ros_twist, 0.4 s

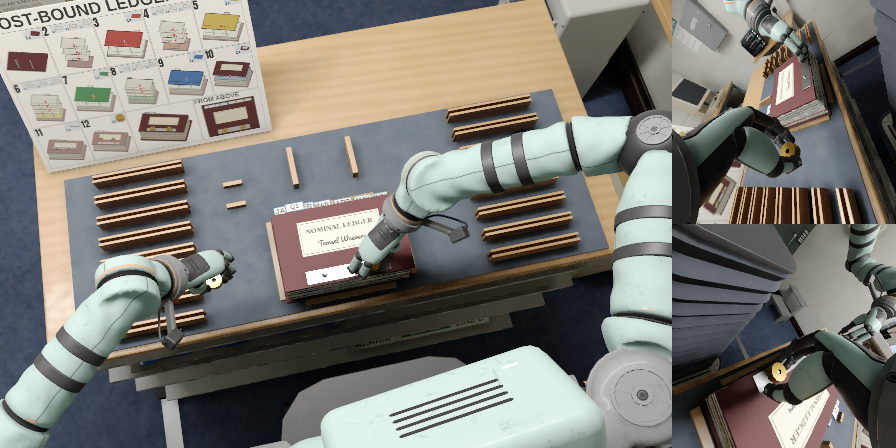R 329 -42 99, 0 0 -100, -41 91 0, 31, tips 13 18 104, 20 61 105, 5 61 105. L 344 213 125, 0 0 -100, -50 87 0, 17, tips 13 -23 104, 20 -52 105, 5 -54 105. Base. Camera 57 90 1132, 32 -8 -95, -21 -98 1

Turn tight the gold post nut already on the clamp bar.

right_twist: {linear: {x: -0.001, y: 0.003, z: 0.000}, angular: {x: -0.01, y: 0.00, z: 2.07}}
right_gripper: {position: 0.030}
right_thumb: {thumb_x: 0.000, thumb_y: 0.000, thumb_z: 0.000}
right_index: {index_x: 0.000, index_y: 0.000, index_z: 0.000}
right_middle: {middle_x: 0.000, middle_y: 0.000, middle_z: 0.000}
left_twist: {linear: {x: 0.000, y: 0.004, z: -0.001}, angular: {x: 0.00, y: 0.00, z: 0.00}}
left_gripper: {position: 0.002}
left_thumb: {thumb_x: 0.004, thumb_y: -0.003, thumb_z: -0.002}
left_index: {index_x: 0.000, index_y: 0.000, index_z: 0.000}
left_middle: {middle_x: 0.000, middle_y: 0.000, middle_z: 0.000}
cmd_vel: {linear: {x: 0.000, y: 0.000}, angular: {z: 0.000}}
